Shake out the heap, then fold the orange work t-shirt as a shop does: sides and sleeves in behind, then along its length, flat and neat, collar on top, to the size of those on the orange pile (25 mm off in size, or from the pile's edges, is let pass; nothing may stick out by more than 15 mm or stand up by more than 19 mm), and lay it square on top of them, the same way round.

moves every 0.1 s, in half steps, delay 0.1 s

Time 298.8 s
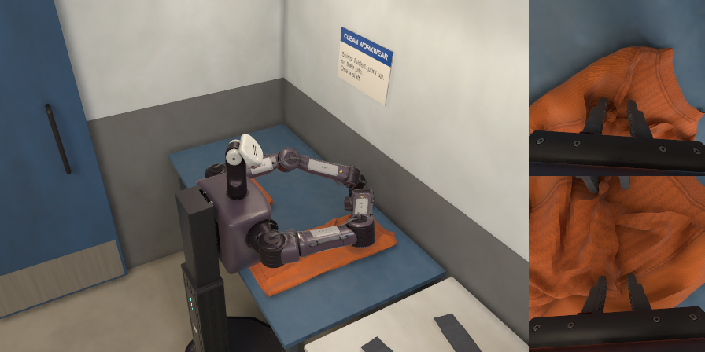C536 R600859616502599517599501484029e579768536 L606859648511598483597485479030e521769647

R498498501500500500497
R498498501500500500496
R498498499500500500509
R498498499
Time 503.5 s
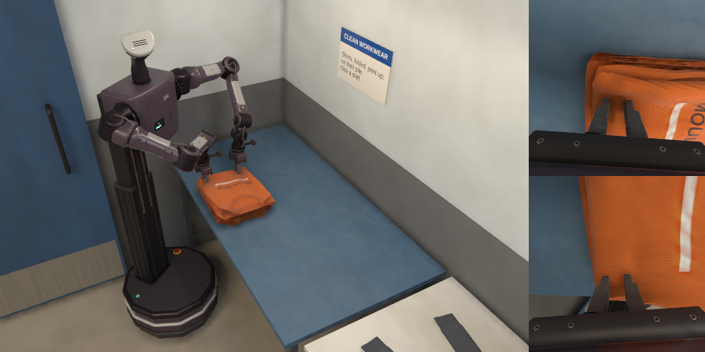C536 R424843714499598521545519413020e420753629 L463844732492600496545500411021e453727790

R497504497 L499502496
R498502494 L499502496
R498502494 L501500496
R500504492 L500500494
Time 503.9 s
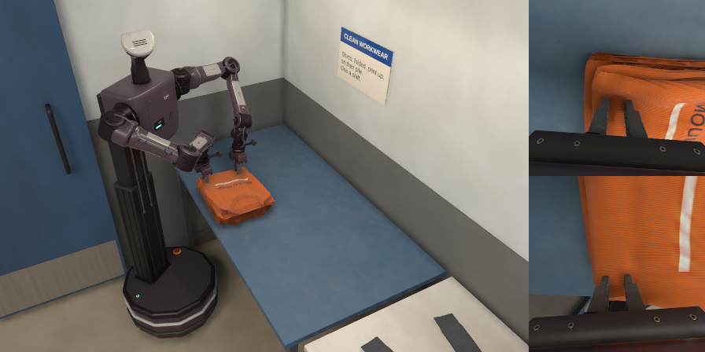C536 R424843713499598521546519413020e420753628 L463844732492600496546500411021e453727789

R500504492 L502500491
R500502492
R501502489 L502500493
R501504489 L502500491
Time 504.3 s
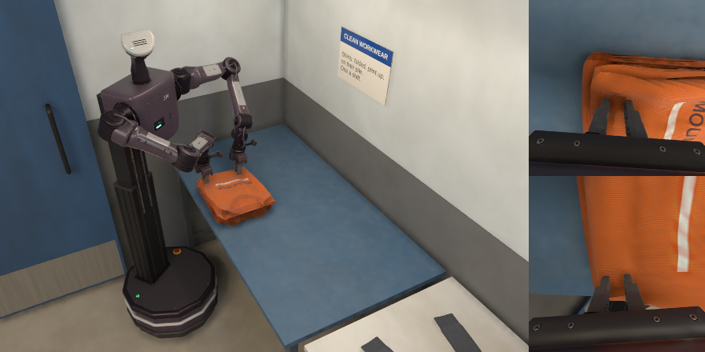C536 R424843713499598521546519413019e420753627 L463844731492600497546501411021e454727788

hold
hold
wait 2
R499504496 L498502499
R498504499 L498502501
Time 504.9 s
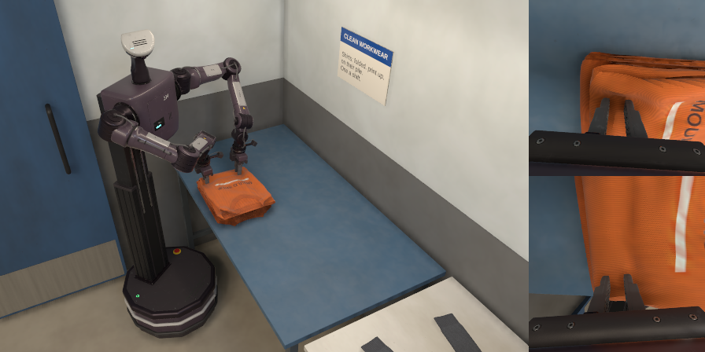C536 R425843712499598521545520413019e420753626 L464844730492600497546501411021e455727787

R498502499 L497500503
R498502499 L497500503
R496504501 L497502503
R495504503 L495502503
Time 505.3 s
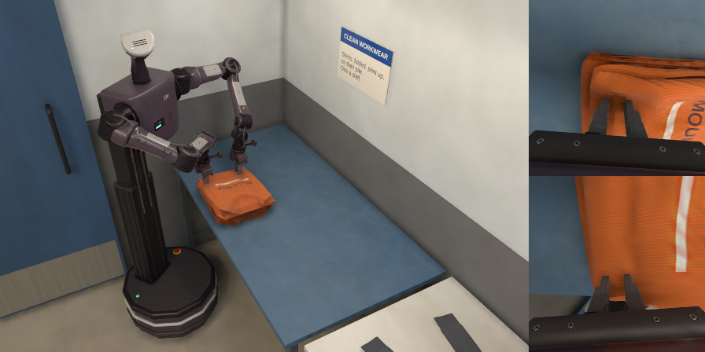C536 R424843712499598521545519413020e420753627 L463844731492600497545501411021e454727788

L495500503
hold
hold
R496494501 L497492503
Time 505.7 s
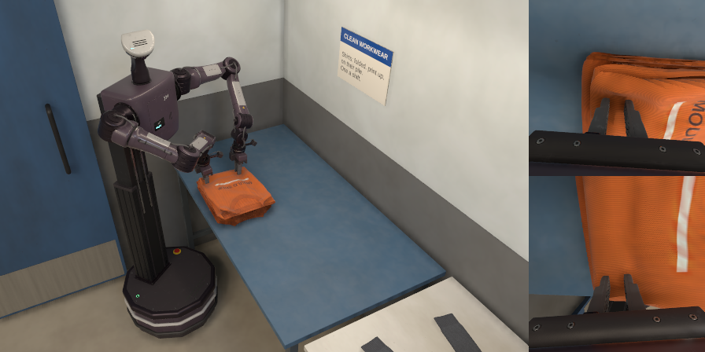C536 R424843713499598521545519413020e420753627 L463844731492600496545500411021e454727789

R496482501 L497482503
R496470499500502500500 L496468501
R497458497 L497458497500498500500
R501454489498500499500e511474493 L503454489
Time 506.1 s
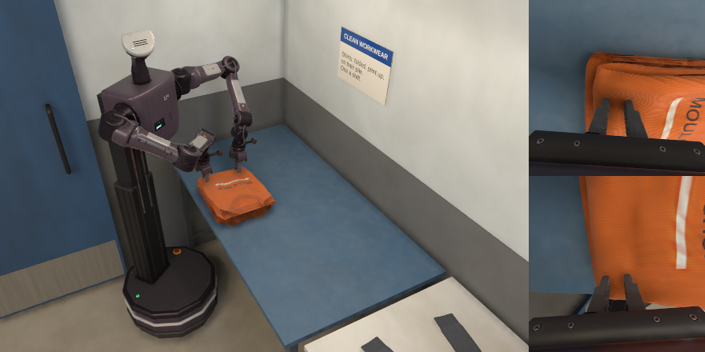C536 R424840713499598521545519413020e421752627 L463841732492600496545500411021e452726790

R505456478497500497500e512470489 L510456483
R513466463495500495500 L521464470498500501500
R518476450492500494500 L528472458499500502500
R519480445492500494500 L534476456499500504500
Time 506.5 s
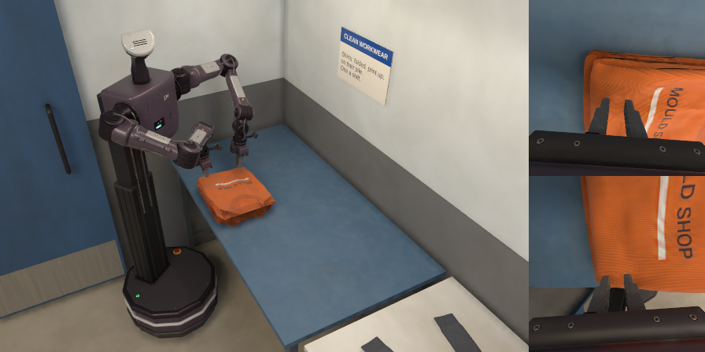C536 R426831708502598518545516412020e423746623 L466831728492600495546500411021e452724791

R521480445492500492500 L532478457e537488461
R519478445492500492500 L532476455499500502500e534490462
R515478446492500492500e506460474 L532476457e529494461
R517478446492500492500e507450478 L531478459499500502500
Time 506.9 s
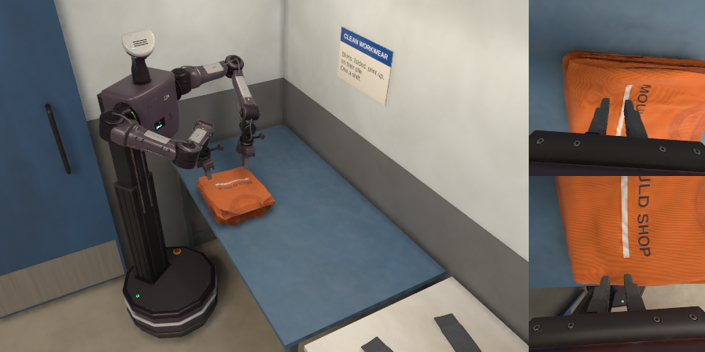C536 R431826696507599512546508411020e423741616 L474826718489599494546500411021e460722783

R519480447492500494497e505448478 L532478457
R519490445495500495500e498458469 L529488453
R521500445 L528498449500500500497
R523506444 L528504449
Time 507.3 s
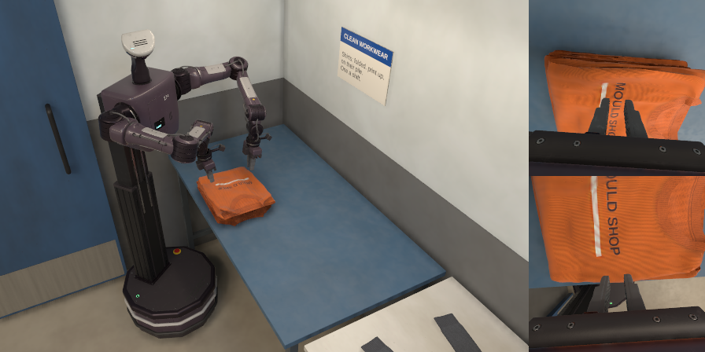C536 R436823684512599507546500411017e423731610 L481823708488599494546500411021e466721774

R523508444 L528506449
R521508447 L528506449
R522506449 L526506450500500500496
R519506454 L524506457
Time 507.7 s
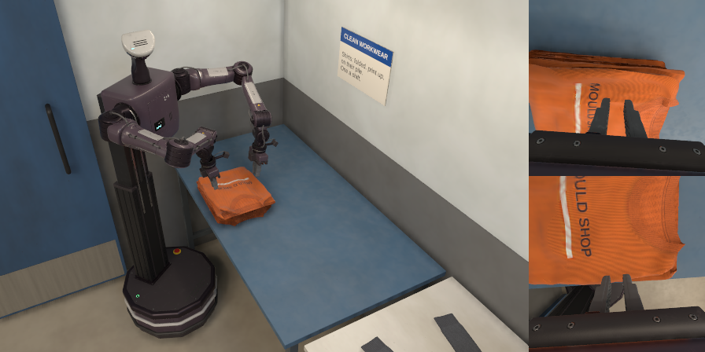C536 R441824672512599507546500411017e420729600 L489824697488599494546500411018e471722762

R516504459 L521506461
R512504468 L515504471
R507502480 L510500481
R501500489 L504498491
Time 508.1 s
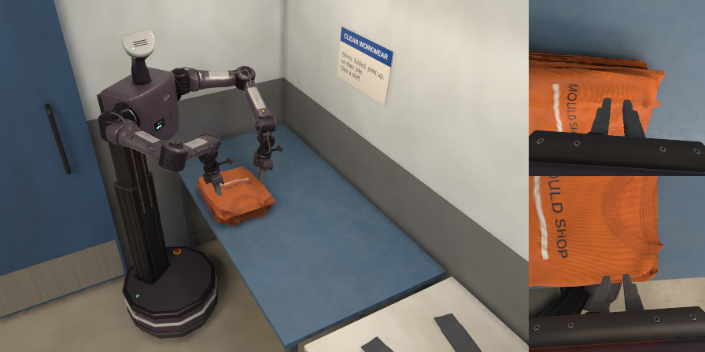C536 R446826663512599507546500411017e416729593 L494826688487599494546501411017e474724753

hold
L496498499
hold
R498500499 L498500499
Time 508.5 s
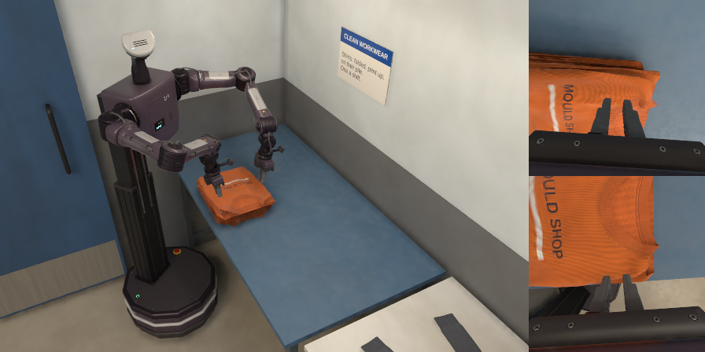C536 R446826662512599507546500411017e416729593 L495826687487599494546500411017e475724752

R498504499e503496505 L498504499
R498508499 L498508499
R499514498 L497514497
R498520499498500501497 L499520496
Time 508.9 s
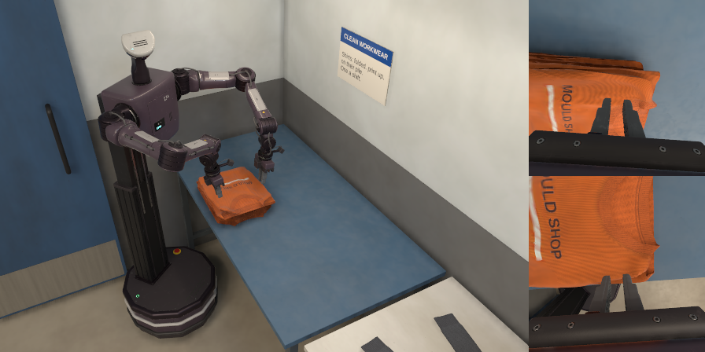C536 R446827662512599507546500411017e416728593 L495827687488599494546500411017e475725751

R497526497 L499524496499500498500
R499528496 L499526496499500498497
R499526498 L499526496e503508479
R499520498 L498522494
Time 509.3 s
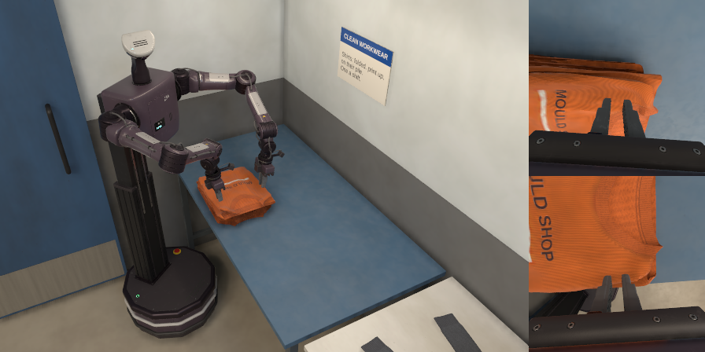C536 R447833661512599506546500411014e416732594 L495833686488599494546500411017e475728749

R497516497 L498514494
R498512499 L498510499
hold
hold
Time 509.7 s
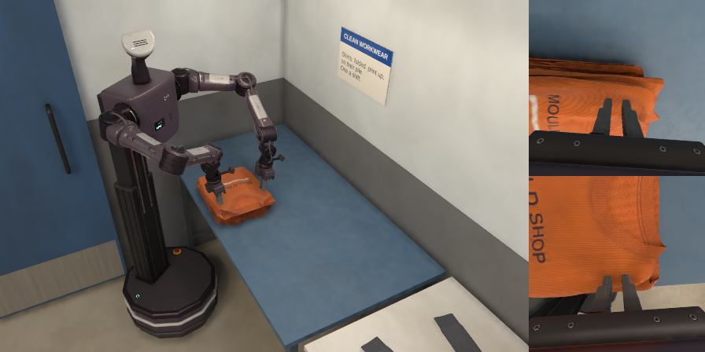C536 R447837661512599506546500411014e416734595 L495837685488599494546500411014e475729747

hold
R498500499 L498500499
R498504499 L498504499
R496508499 L496508499500502500500
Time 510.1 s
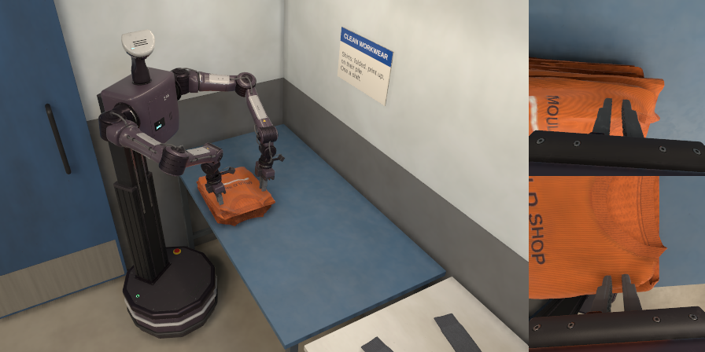C536 R447837661512599506546500411014e416734595 L495837685488599494546500411014e475729747

R496508499 L498508501
R498508499 L498506501
R498508501 L498506501
R496508501 L496506501
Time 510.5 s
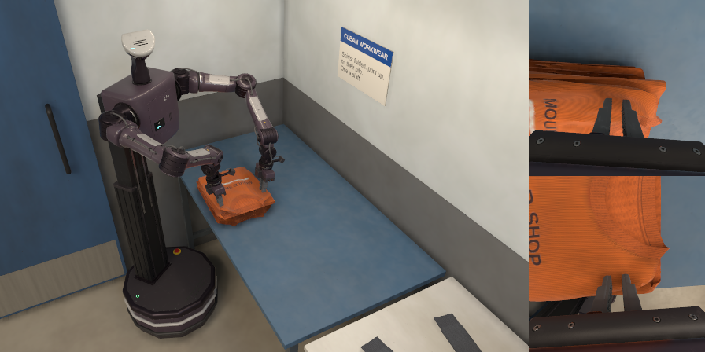C536 R447839661512599506546500411014e416735595 L495839685488599494546500411014e475730746

R496506499 L496506499
R498506499 L498508499
R498508499 L498508499
R498508501501500498500 L498506501
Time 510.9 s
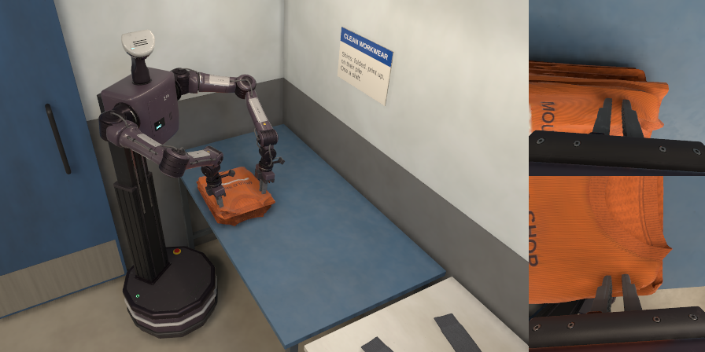C536 R447841661512599506546500411014e416736596 L495841685488599494546500411014e475731745

R498508501 L498506501
R496508499 L496506499
R498506499 L496506499
R498508499 L498508499
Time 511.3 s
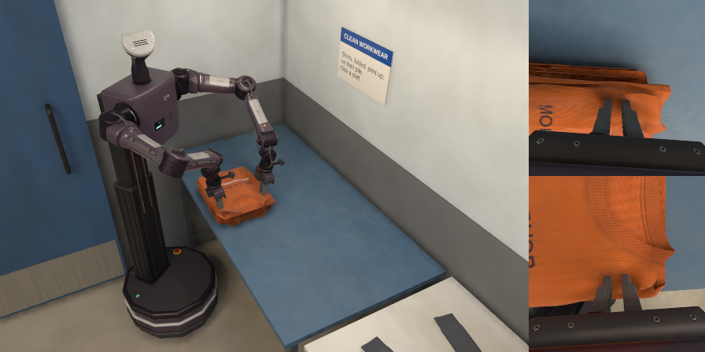C536 R447843661513599506546500411014e415738596 L495843685488599494546500411014e475732745

R498508499 L498508501
R498506499 L496506501
hold
hold
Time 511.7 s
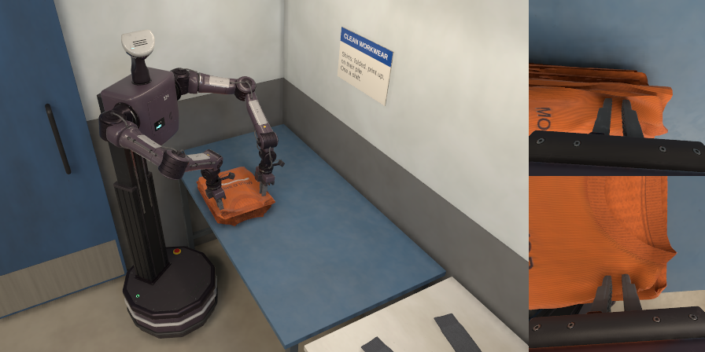C536 R447844661513599506546500411014e415738596 L495844685488599494546500411014e475733744

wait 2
R499502496 L499502498
R500500494 L499500496
R500500494 L498500494
R500502492 L502502493498500501500
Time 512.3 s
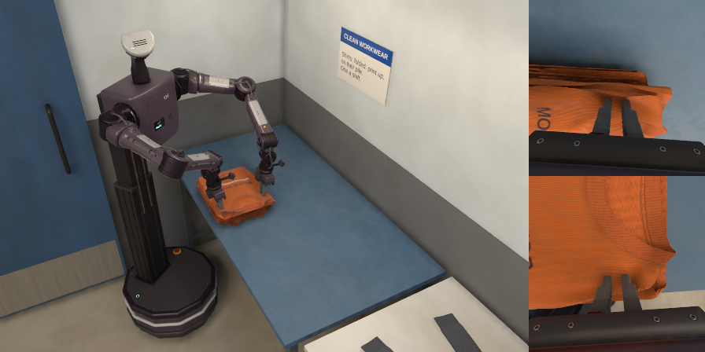C536 R447844661513599507546500411014e415738596 L495844685488599494546500411014e475733744

R501502489 L502502493
R501500489 L502500491
R501500489 L502500491
L502500491
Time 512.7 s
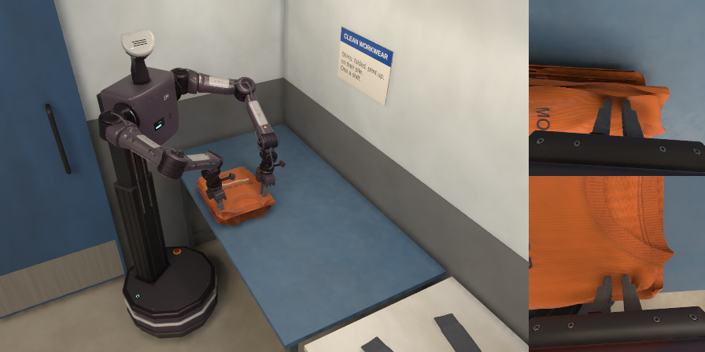C536 R448844659513599507546500411014e415738595 L496844684488599493546500411014e475733743

R500500492 L502500491
R499500490 L502500491
hold
hold
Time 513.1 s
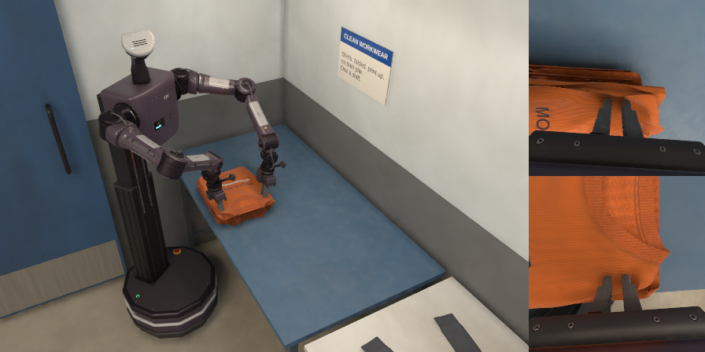C536 R448844658513599506546500411014e414738594 L497844683487599493546500411014e475734742

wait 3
R499500496e502496501 L500500494
R500500494e502494501
R500502494 L502500493
R500502492 L502502491
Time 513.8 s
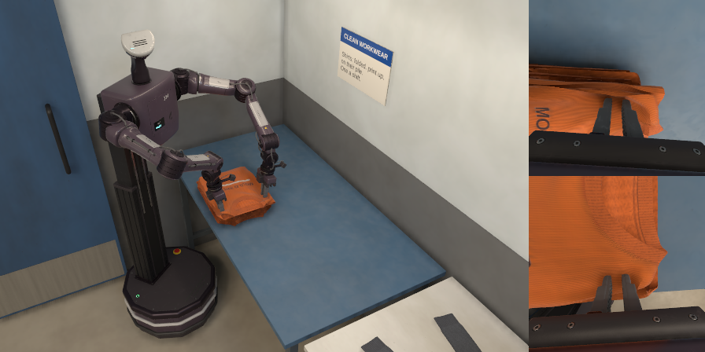C536 R448844658513599506546500411014e414737594 L497844683487599493546500411014e475734741

R500500492
R500500492 L502500493
R500500492 L502500491
R500500492 L502500491
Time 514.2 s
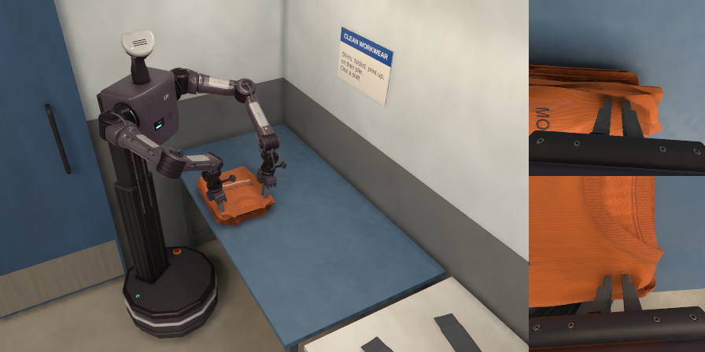C536 R448844656513599507546500411014e414737593 L498844682487599493546500411014e475734740

R500500494
hold
hold
hold
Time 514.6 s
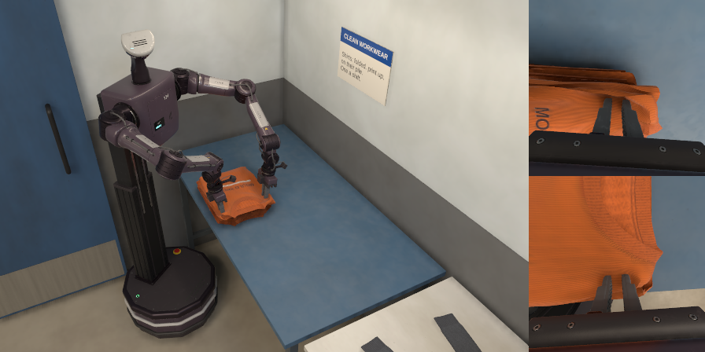C536 R449844656513599506546500411014e414737593 L498844681487599493546500411014e475734739

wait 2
R498498499 L499498496
R499494498 L499494496
R499488496 L499488496
R499484496 L499484498
R498480499501500502500 L499480498
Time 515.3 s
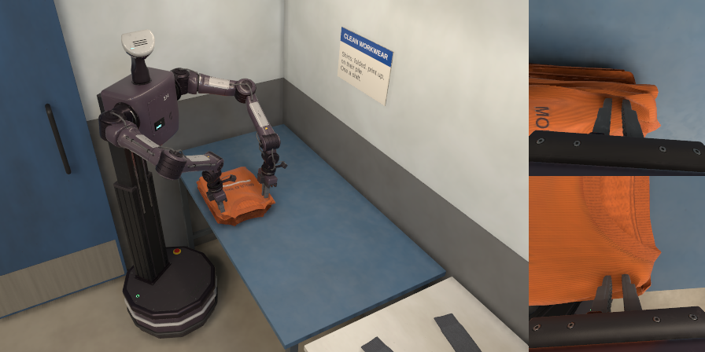C536 R449844655513599506546500411014e414736592 L498844681487599493546500411014e475733740

R496478501 L498476499
R496478501 L496476499
R498478501 L496476501502498499500
R498478501 L496476501
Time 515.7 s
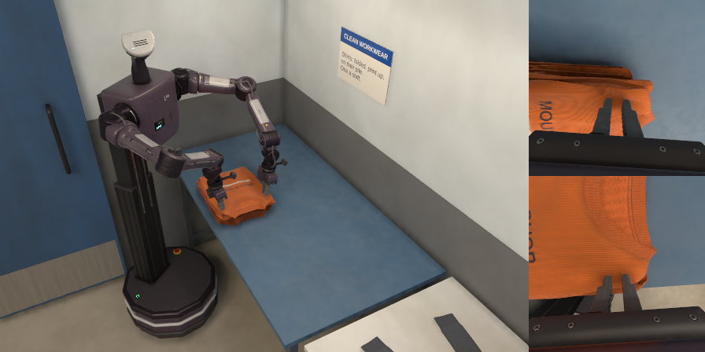C536 R449839655512599507546500411014e413734591 L498839680488599493545499411014e475731741

R496478501 L498478501500500500500
R496480501 L498480501
R498482501e501488498 L496482501
R498486501e502490499 L496486501
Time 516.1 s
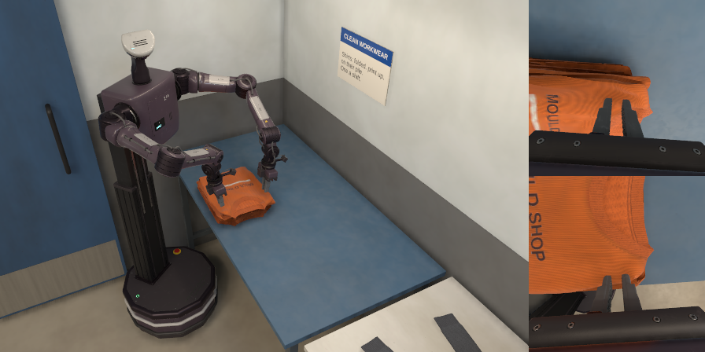C536 R449835655512599507546500411014e413731590 L499835681488599493546500411014e476729743

R496490501e503494503 L496490501
Re502494501
hold
L498498499
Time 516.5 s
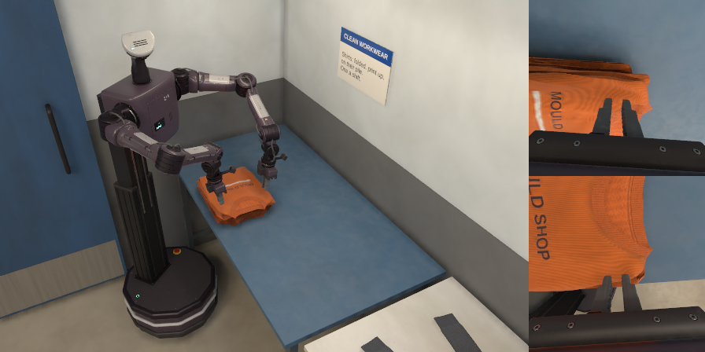C536 R449832655512599506546500411014e414729590 L498832681488599493546500411014e476728743

hold
L496496501
R495492505 L491492506
R491486515499500498504 L489486513500500500504
R486478524 L483478523
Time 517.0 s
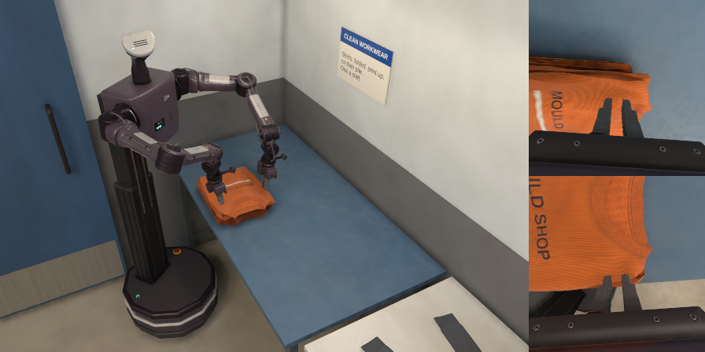C536 R449832656512599507546500411014e414729591 L498832681488599493546500411014e476727744

R481472532500500500506 L477470531500500500507
R480466540 L473464538e494478541
R477462545500500500510 L472460542500500500503e488474549
R473466548 L468464545
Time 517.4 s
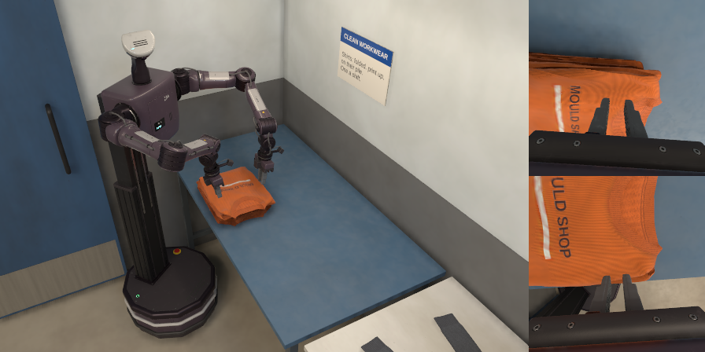C536 R445826663513599506546500411020e416728594 L494826688488599493546500411021e474724753

R474472550500500500503 L465470546501500498503
R475478554499500502500 L465478548499500496500
R475484556497500503503 L464484551499500496503
R476486558499500502500 L462488553499500496500
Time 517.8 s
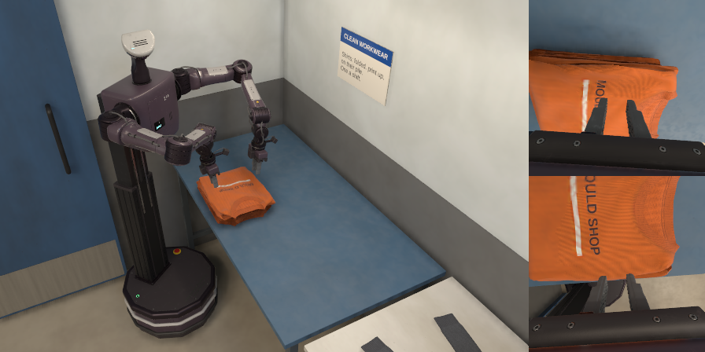C536 R440819674512599506546500411027e421727602 L487819698490599493546498411027e470720767

R475486556499500504500e521488557 L464486551498500494500
R476488552e518484555 L466486546
R478490543499500502503e513496548 L471490539499500496503
R483492531e508498531 L477492529
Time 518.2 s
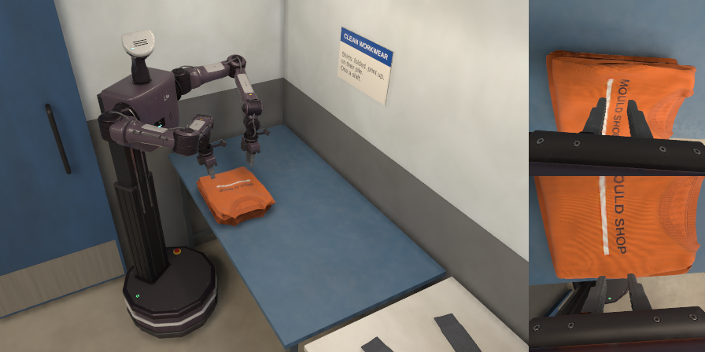C536 R435817687509599505546500411030e426725614 L479816710493599492546496411030e462720780

R489494521 L484494519
R494496510 L492496508
hold
hold
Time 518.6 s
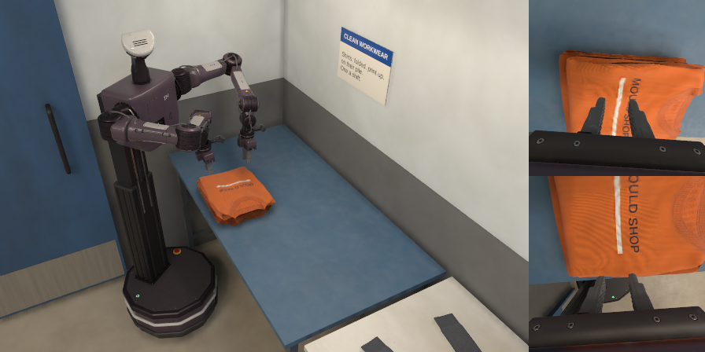C536 R433815693508600504546500411033e427725620 L476815715495599491546495411033e457720785

hold
hold
R498500499 L497498497 B500500501
R499500496 L500498494499502498500 B499500503
